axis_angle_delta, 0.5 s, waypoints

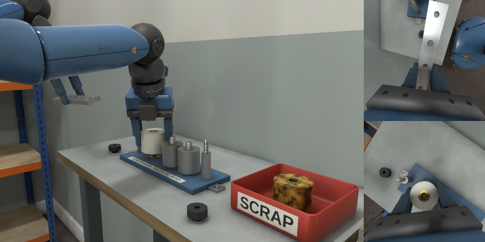R 477 -144 55, 27 23 -94, 64 -77 0, 58. L 405 85 141, 29 -12 -95, -95 10 -30, 32. Base. Camera 30 -657 239, 71 67 -21, 69 -73 -1

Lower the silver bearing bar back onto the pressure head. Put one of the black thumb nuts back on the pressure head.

right position: 0.0 0.0 -1.3; rotation: -0.18 -0.90 -0.39 0.1; gripper: 4.8
left position: 0.0 0.0 0.1; gripper: 0.0
base: 0.0 0.0 0.0
